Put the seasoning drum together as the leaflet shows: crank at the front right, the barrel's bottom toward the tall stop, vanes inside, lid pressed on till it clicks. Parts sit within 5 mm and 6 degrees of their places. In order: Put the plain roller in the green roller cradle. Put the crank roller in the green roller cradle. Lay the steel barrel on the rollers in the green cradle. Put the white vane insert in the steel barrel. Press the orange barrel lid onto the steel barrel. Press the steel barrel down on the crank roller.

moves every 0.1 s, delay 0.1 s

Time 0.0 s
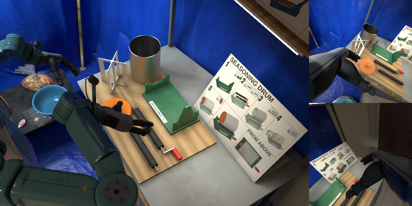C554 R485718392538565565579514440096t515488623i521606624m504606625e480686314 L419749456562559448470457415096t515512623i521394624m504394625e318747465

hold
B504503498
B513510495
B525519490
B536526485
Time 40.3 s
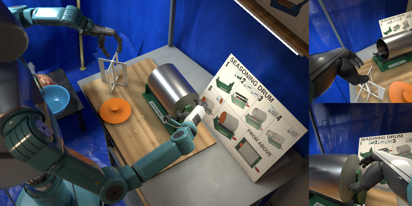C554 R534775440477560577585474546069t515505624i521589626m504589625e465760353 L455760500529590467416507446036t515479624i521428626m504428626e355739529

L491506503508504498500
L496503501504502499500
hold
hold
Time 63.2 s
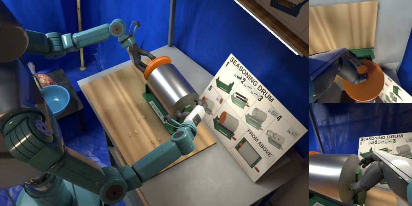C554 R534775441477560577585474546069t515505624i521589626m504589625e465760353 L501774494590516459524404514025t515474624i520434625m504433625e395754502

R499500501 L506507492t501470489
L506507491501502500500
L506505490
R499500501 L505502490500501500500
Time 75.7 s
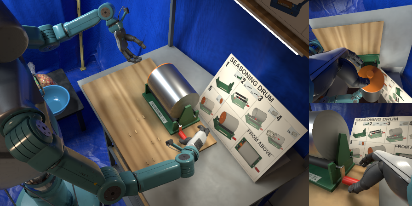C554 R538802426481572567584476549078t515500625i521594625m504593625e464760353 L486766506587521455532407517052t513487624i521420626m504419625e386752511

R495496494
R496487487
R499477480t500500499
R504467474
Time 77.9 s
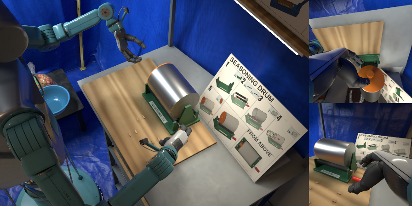C554 R512777412485576563584476549078t515500624i521594625m504593625e447760322 L486766506587521455532407517052t513487624i521420626m504419625e386752511

R467500544500500500500
R469500547
R470500546
R473500544
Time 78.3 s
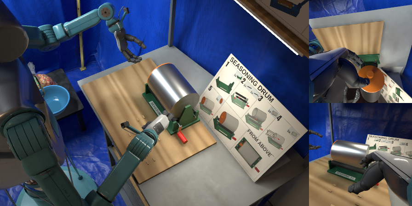C554 R498777431485576563584476549078t515500624i521594625m504593625e442769335 L486766506587521455532407517052t513487624i521420626m504419625e386752511

R481500537
R490499529
R498500519
R503500512
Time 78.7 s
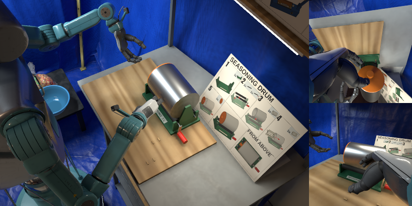C554 R491776445485576563584476549078t515500624i521594625m504593625e441772347 L486766506587521455532407517052t513487624i521420626m504419625e386752511

R504501506
R505500503
R505501503m500503500 L500500500
R505501503
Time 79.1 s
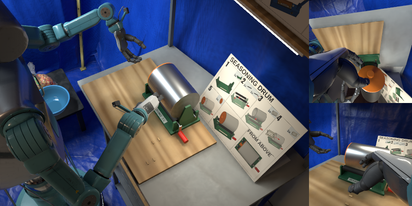C554 R493776448485576563584475549076t515500624i521594625m504590625e442772349 L486766506587521455532407517052t513487624i521420626m504419625e386752511

R505502503m500506500
R505503503m499507500
Rm499508500
Rm498509500
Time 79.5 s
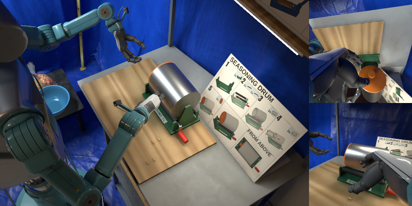C554 R494776448486576564583474549076t515500624i521594625m505589625e443772349 L485766506587521455532407517052t513487624i521420626m504419625e386752511

Rm498510500
Rm497510500
Rm497510500
Rm497510500
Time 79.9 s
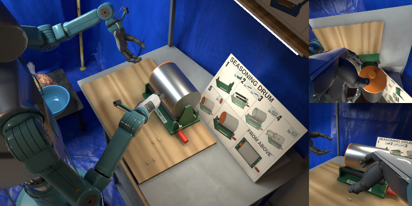C554 R494776448487576564583474549077t515500624i521594625m505591626e442772349 L485766506587521455532407517052t513487624i521420626m504419625e386752511

Rm496510499
R504505501
Rm496509499
hold
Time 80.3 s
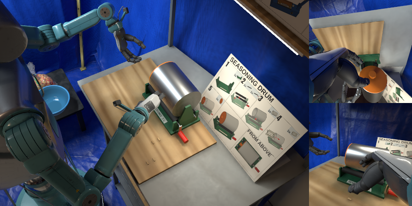C554 R494776449487576564583474549080t515500624i521594625m504596625e443772350 L485766506587521455532407517052t513487624i521420626m504419625e386752511

Rm498504500
Rm499502500
R501501500m499500500
Rm500499500
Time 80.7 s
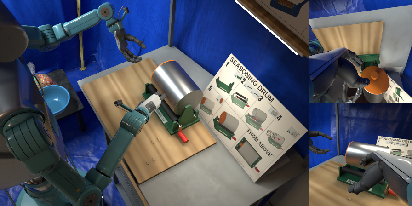C554 R494777449486576563583475549081t515500624i521594625m502599625e443772350 L486766506587521455532407517052t513487624i521420626m504419625e386752511

R500501499m500499500
R499501499m500499499
R498501498m501499499
R496501497m501499500
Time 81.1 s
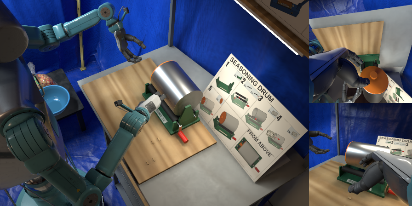C554 R494777449485576563584475549079t515500624i521594625m502595625e443772349 L486766506587521455532407517052t513487624i521420626m504419625e386752511

R496501497m501500500
R496501498
R496501498m501501500
R496501498
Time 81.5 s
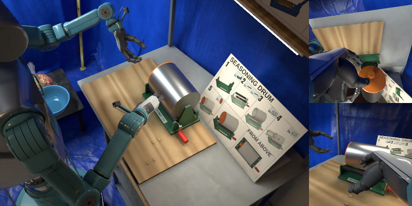C554 R492777447485576563584476549078t515500624i521594625m503593625e441773348 L486766506587521455532407517052t513487624i521420626m504419625e386752511

R497500497m501502500
R497500498
R496501498m500500501
R496501498m500499500
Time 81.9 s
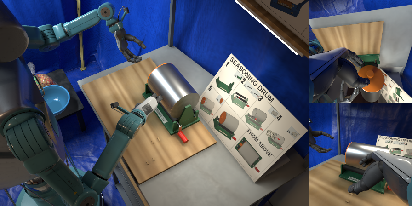C554 R491777446485576563584476549079t515500624i521594625m505594625e440773347 L486766506587521455532407517052t513487624i521420626m504419625e386752511

R496500497
R496498496
R495495491
R494489485
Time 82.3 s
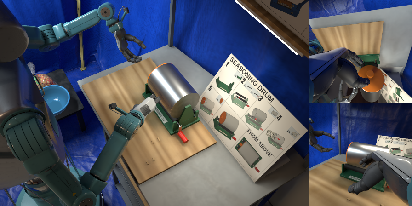C554 R489777445485576563584476549078t515500624i521594625m504593625e438773345 L486766506587521455532407517052t513487624i521420626m504419625e386752511

R497481475
R501474466
R502472464e506489471
R502475468e506489475
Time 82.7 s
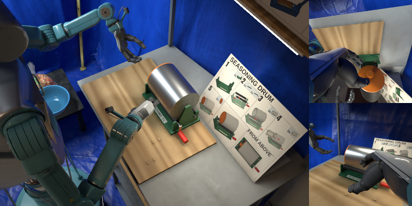C554 R488768433486576563584475549078t515500624i521594625m504593625e440769334 L486766506587521455532407517052t513487624i521420626m504419625e386752511

R502484479e505491483
R502492489e503494491
R501497496
hold
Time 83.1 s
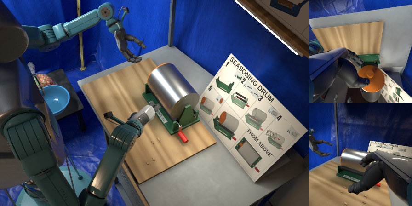C554 R489762425485576563584476549078t515500624i521594625m504593625e441767329 L486766506587521455532407517052t513487624i521420626m504419625e386752511

hold
hold
hold
hold
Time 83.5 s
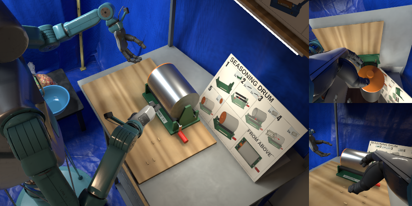C554 R489762425485576563584476549078t515500624i521594625m504593625e441767329 L486766506587521455532407517052t513487624i521420626m504419625e386752511

hold
hold
hold
hold
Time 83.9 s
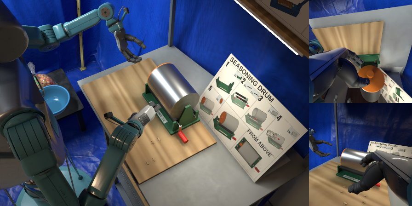C554 R489762425485576563584476549078t515500624i521594625m504593625e441767329 L486766506587521455532407517052t513487624i521420626m504419625e386752511

done
